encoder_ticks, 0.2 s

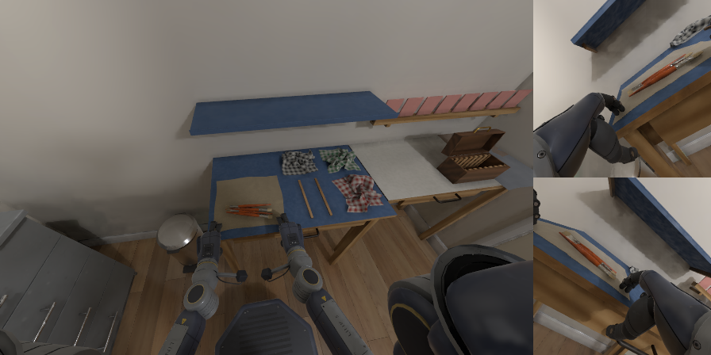R joints -2 -32 -17 106 -78 -18 75, 396 -115 790, 54 0 -84, 84 0 54, 73, tips 15 3 125, 24 90 125, 7 91 126, -10 40 67, -21 39 60. L joints -13 -30 -10 106 -75 -22 77, 402 125 791, 54 0 -84, -84 0 -54, 72, tips 15 -4 124, 23 -90 125, 6 -90 125, -10 -40 66, -21 -39 60. Torso joints 584. Base. Head -9 49. Camera 108 -11 1443, 65 -10 -75, -15 -99 0
2027,1689,1858,3252,1159,1839,2900,73,15,3,125,24,90,125,7,91,126,-10,40,67,-21,39,60,1905,1709,1939,3252,1194,1796,2921,72,15,-4,124,23,-90,125,6,-90,125,-10,-40,66,-21,-39,60,584,0,0,2048,1951,2602

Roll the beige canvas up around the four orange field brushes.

2027,1689,1858,3252,1159,1839,2899,73,15,2,125,24,90,126,7,91,125,-10,40,67,-21,39,60,1905,1709,1942,3251,1196,1799,2920,72,15,-4,124,23,-91,125,6,-91,125,-10,-40,66,-21,-39,60,584,0,0,2048,1950,2602
